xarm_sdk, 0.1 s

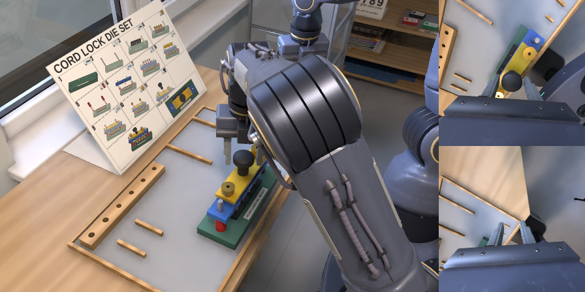R 392 -307 161, 0 0 -100, -81 -59 0, 35. L 395 -6 150, 0 1 -100, -90 -45 0, 52. Base. Camera 147 561 740, 35 -65 -67, -88 -47 0
right.set_servo_cartesian([392.2, -306.9, 161.0, -180.0, 0.0, -53.9])
right.set_gripper_position(270)
left.set_servo_cartesian([395.2, -6.3, 150.4, -179.7, 0.3, -63.6])
left.set_gripper_position(405)
base.move(0.0, 0.0, 0.0)

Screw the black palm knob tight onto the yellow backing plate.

right.set_servo_cartesian([392.2, -306.6, 161.0, -180.0, 0.0, -53.9])
left.set_servo_cartesian([394.7, -6.3, 149.8, -179.9, -0.1, -33.1])
base.move(0.1, 0.2, 0.0)
